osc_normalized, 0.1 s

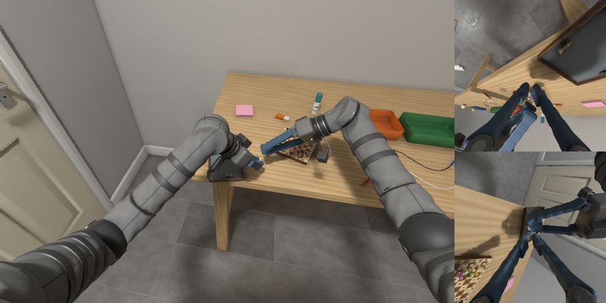R 643 7 99, -8 79 -61, -50 50 71, 10. L 608 34 67, 44 -44 -78, 71 71 0, 6. Camera 99 17 629, 68 15 -71, 21 -98 0

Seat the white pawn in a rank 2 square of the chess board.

[-0.030, 0.036, -0.048, 0.056, 0.069, 0.013, 0.84, 0.000, 0.000, 0.000, 0.000, 0.000, 0.000, 0.93]
